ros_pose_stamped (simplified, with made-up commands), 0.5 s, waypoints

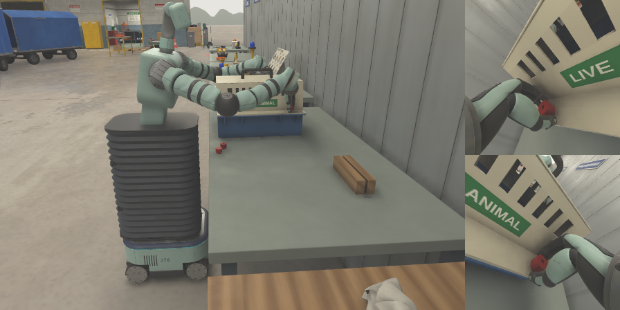R 625 -155 146, 9 20 -98, 37 90 22, 32, tips 12 17 104, 19 62 106, 2 62 106. L 626 185 147, 16 -17 -97, -65 73 -23, 27, tips 14 -19 104, 18 -59 105, 3 -59 105. Base. Camera 284 -1614 507, 5 93 -37, 100 -6 -2
right_pose: {position: {x: 0.6254, y: -0.1551, z: 0.1459}, orientation: {x: 0.191, y: 0.975, z: 0.109, w: 0.024}}
right_gripper: {position: 0.0317}
right_thumb: {thumb_x: 0.0119, thumb_y: 0.0175, thumb_z: 0.1042}
right_index: {index_x: 0.0188, index_y: 0.0619, index_z: 0.1058}
right_middle: {middle_x: 0.0025, middle_y: 0.0617, middle_z: 0.1058}
left_pose: {position: {x: 0.6258, y: 0.1852, z: 0.1466}, orientation: {x: -0.354, y: 0.928, z: -0.107, w: 0.045}}
left_gripper: {position: 0.0274}
left_thumb: {thumb_x: 0.0140, thumb_y: -0.0194, thumb_z: 0.1043}
left_index: {index_x: 0.0182, index_y: -0.0594, index_z: 0.1047}
left_middle: {middle_x: 0.0032, middle_y: -0.0592, middle_z: 0.1053}
base: {forward: 0.0000, left: 0.0000, turn_left: 0.000}

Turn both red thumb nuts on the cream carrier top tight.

right_pose: {position: {x: 0.6268, y: -0.1541, z: 0.1464}, orientation: {x: -0.098, y: 0.989, z: 0.114, w: -0.011}}
right_gripper: {position: 0.0312}
right_thumb: {thumb_x: 0.0129, thumb_y: 0.0175, thumb_z: 0.1042}
right_index: {index_x: 0.0178, index_y: 0.0609, index_z: 0.1048}
right_middle: {middle_x: 0.0035, middle_y: 0.0617, middle_z: 0.1048}
left_pose: {position: {x: 0.6256, y: 0.1844, z: 0.1466}, orientation: {x: -0.598, y: 0.792, z: -0.096, w: 0.073}}
left_gripper: {position: 0.0304}
left_thumb: {thumb_x: 0.0130, thumb_y: -0.0175, thumb_z: 0.1043}
left_index: {index_x: 0.0182, index_y: -0.0611, index_z: 0.1055}
left_middle: {middle_x: 0.0032, middle_y: -0.0606, middle_z: 0.1053}
base: {forward: 0.0000, left: 0.0001, turn_left: 0.000}
